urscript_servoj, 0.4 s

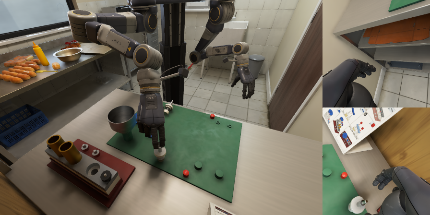R joints 52 94 -103 88 61 -55 61, 593 -288 962, 0 -1 -100, 98 -22 0, 58, tips 15 10 124, 24 83 125, 6 83 125, -10 40 66, -21 39 60. L joints 18 -23 9 130 17 -78 -25, 303 270 832, -9 0 -100, -100 0 9, 96, tips 15 12 123, 21 -106 124, 4 -106 125, -13 -107 122, -28 -104 102. Torso joints 591. Base. Camera 898 -341 1321, -76 17 -63, 26 96 -6
servoj([0.9139, 1.6410, -1.7924, 1.5380, 1.0710, -0.9662, 1.0653]) # right
rq_move(101) # right
set_thumb([0.015, 0.010, 0.124]) # right
set_index([0.024, 0.083, 0.125]) # right
set_middle([0.006, 0.083, 0.125]) # right
set_ring([-0.010, 0.040, 0.066]) # right
set_little([-0.021, 0.039, 0.060]) # right
servoj([0.3162, -0.4046, 0.1640, 2.2640, 0.3052, -1.3579, -0.4409]) # left
rq_move(0) # left
set_thumb([0.015, 0.012, 0.123]) # left
set_index([0.021, -0.106, 0.124]) # left
set_middle([0.004, -0.106, 0.125]) # left
set_ring([-0.013, -0.107, 0.122]) # left
set_little([-0.028, -0.104, 0.102]) # left
set_torso([0.591])
set_base([0.000, 0.000, 0.0000])

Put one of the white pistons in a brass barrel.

servoj([0.9101, 1.6290, -1.8081, 1.5343, 1.0527, -0.9523, 1.0788]) # right
set_little([-0.022, 0.039, 0.059]) # right
servoj([0.3163, -0.4033, 0.1644, 2.2653, 0.3053, -1.3605, -0.4404]) # left
